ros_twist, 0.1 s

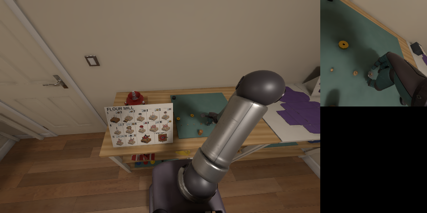R 443 -265 37, 0 0 -100, 93 -37 0, 18, tips 15 24 124, 15 70 126, 7 43 74, -10 40 66, -21 39 59. Base. Camera 19 146 758, 65 -5 -76, -8 -100 0

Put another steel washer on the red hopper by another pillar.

twist: {linear: {x: 0.000, y: 0.000, z: 0.000}, angular: {x: 0.00, y: 0.00, z: 0.00}}
gripper: {position: 0.018}
thumb: {thumb_x: 0.000, thumb_y: 0.000, thumb_z: 0.000}
index: {index_x: 0.000, index_y: 0.000, index_z: 0.000}
middle: {middle_x: 0.000, middle_y: 0.000, middle_z: 0.000}
ring: {ring_x: 0.000, ring_y: 0.000, ring_z: 0.000}
little: {little_x: 0.000, little_y: 0.000, little_z: 0.000}
cmd_vel: {linear: {x: 0.000, y: 0.000}, angular: {z: 0.00}}
